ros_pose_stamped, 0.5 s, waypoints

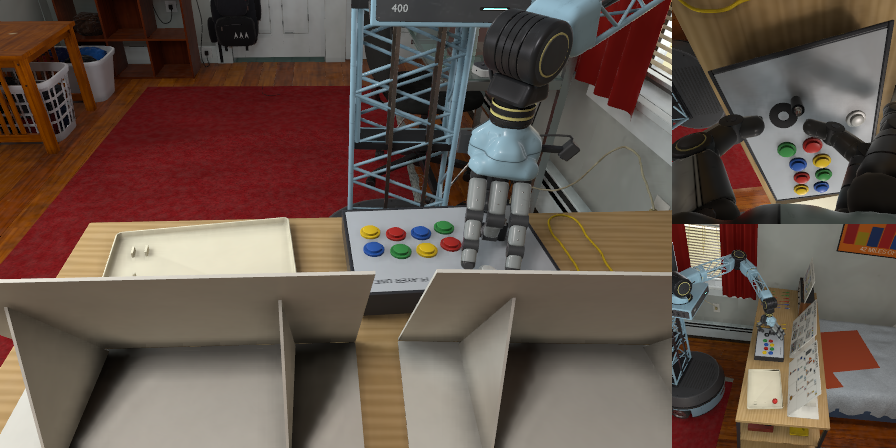R 663 68 70, -1 0 -100, 98 -18 -1, 48, tips 0 -37 158, 30 125 157, 0 34 160, -30 125 157. Camera 1319 -152 537, -81 -3 -59, -4 100 0
pose: {position: {x: 0.6631, y: 0.0678, z: 0.0701}, orientation: {x: -0.768, y: -0.641, z: 0.003, w: 0.001}}
gripper: {position: 0.0475}
thumb: {thumb_x: 0.0000, thumb_y: -0.0366, thumb_z: 0.1578}
index: {index_x: 0.0303, index_y: 0.1245, index_z: 0.1568}
middle: {middle_x: 0.0000, middle_y: 0.0342, middle_z: 0.1602}
ring: {ring_x: -0.0303, ring_y: 0.1250, ring_z: 0.1566}

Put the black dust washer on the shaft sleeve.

pose: {position: {x: 0.6633, y: 0.0683, z: 0.0538}, orientation: {x: -0.767, y: -0.642, z: 0.002, w: 0.001}}
gripper: {position: 0.0477}
thumb: {thumb_x: 0.0000, thumb_y: -0.0357, thumb_z: 0.1579}
index: {index_x: 0.0303, index_y: 0.1244, index_z: 0.1571}
middle: {middle_x: 0.0000, middle_y: 0.0347, middle_z: 0.1600}
ring: {ring_x: -0.0303, ring_y: 0.1247, ring_z: 0.1567}
